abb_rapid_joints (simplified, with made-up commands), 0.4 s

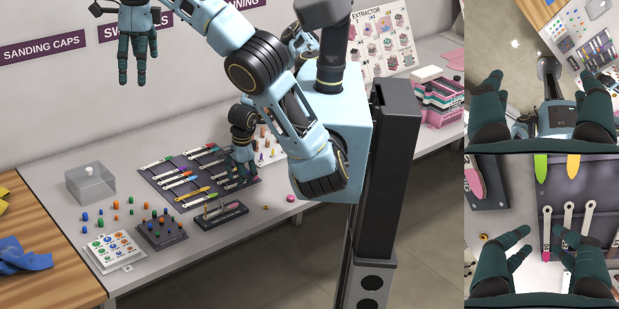R joints 78 88 -125 134 -127 59 -71, 258 -310 40, 0 0 -100, 61 -79 0, 32, tips 19 -24 131, 19 24 131, -19 24 131, -19 -24 131. L joints 154 6 -139 46 -23 115 -64, 453 140 624, 0 0 -100, 0 -100 0, 112, tips 19 66 131, 19 -66 131, -19 -66 131, -19 66 131. Torso joints 770. Base. Camera 187 1280 1168, 5 -84 -55, -100 -8 3
T_ROB_R: MoveAbsJ [78.1,87.6,-124.6,134.2,-126.5,58.9,-70.7], v10, fine, tool0;
T_ROB_R: g_MoveTo 31.9;
T_ROB_R: Set_thumb [18.6,-24.2,130.9];
T_ROB_R: Set_index [18.6,23.8,131.3];
T_ROB_R: Set_middle [-18.6,24.0,131.1];
T_ROB_R: Set_ring [-18.6,-24.0,131.2];
T_ROB_L: MoveAbsJ [154.0,6.2,-139.0,46.1,-23.5,115.3,-64.0], v10, fine, tool0;
T_ROB_L: g_MoveTo 111.7;
T_ROB_L: Set_thumb [18.6,66.1,131.1];
T_ROB_L: Set_index [18.6,-66.1,131.0];
T_ROB_L: Set_middle [-18.6,-66.1,131.0];
T_ROB_L: Set_ring [-18.6,66.1,131.0];
Set_torso [770.5];
Set_base [0.0,0.0,0.0];

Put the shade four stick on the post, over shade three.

T_ROB_R: MoveAbsJ [76.9,89.5,-125.1,132.8,-127.8,57.1,-72.2], v50, fine, tool0;
T_ROB_R: g_MoveTo 32.4;
T_ROB_R: Set_thumb [18.6,-24.8,131.0];
T_ROB_R: Set_index [18.6,23.9,131.3];
T_ROB_R: Set_middle [-18.6,24.1,131.0];
T_ROB_R: Set_ring [-18.6,-24.1,131.2];
Set_base [-0.1,0.0,0.0];
